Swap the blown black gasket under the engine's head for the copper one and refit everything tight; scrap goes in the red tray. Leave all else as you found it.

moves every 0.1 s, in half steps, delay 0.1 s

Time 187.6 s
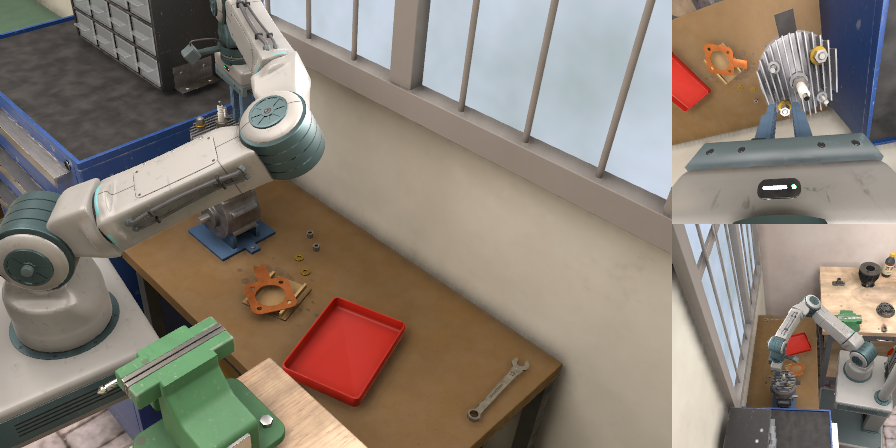C538 R458671544500600500446500584022e482627461

R500500500500546500500
R500500500500588500500e484464492
R500500500499612502500
R498500499499618502500e476454491
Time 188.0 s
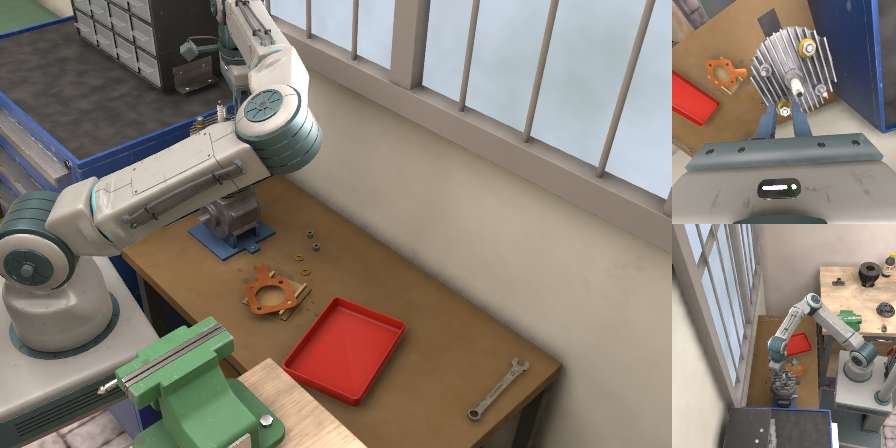C538 R458671544500600500474500596022e480623460

R500500500497618501500
R500500500497618501500e471452493
R500498500498618499500
R500500500500618500500e467450496
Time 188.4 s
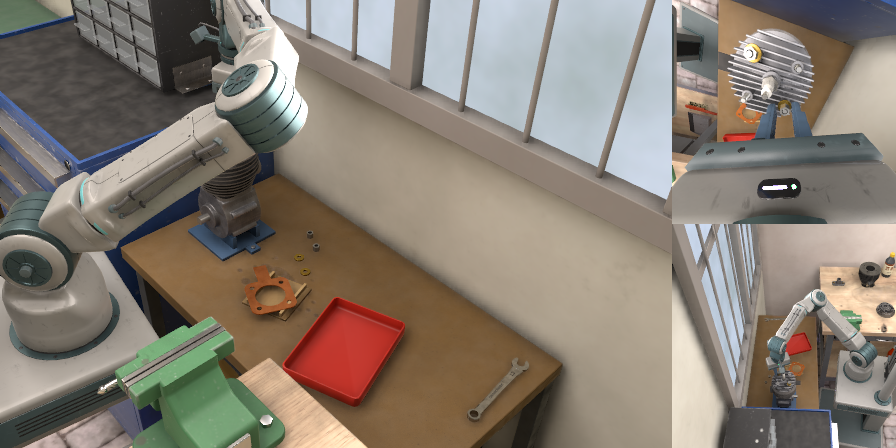C538 R458671544500600500544500590022e475613458

R497500501500618500500
R499500502499618502500e461452500
R500500500499616502500
R500500500499616502500e456454502
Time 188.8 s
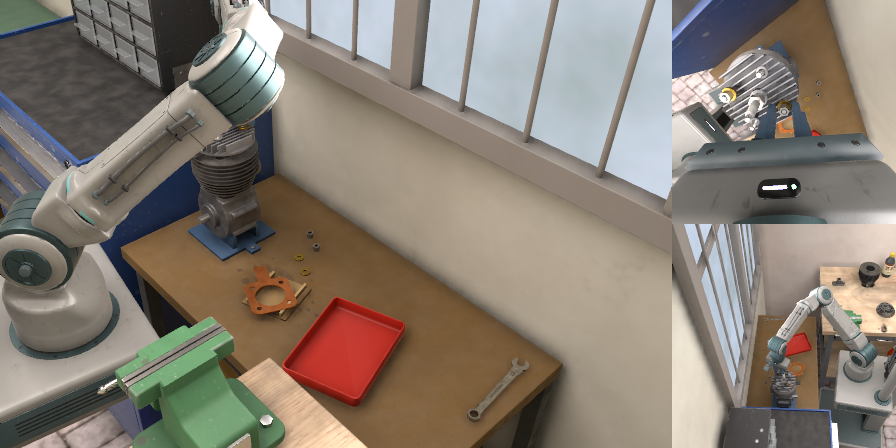C538 R458671544500600500596500528022e467602457

R500500500498618499500e455454506
R499500502498618499500
R499500502500618500500e449458510
R500498500499618502500
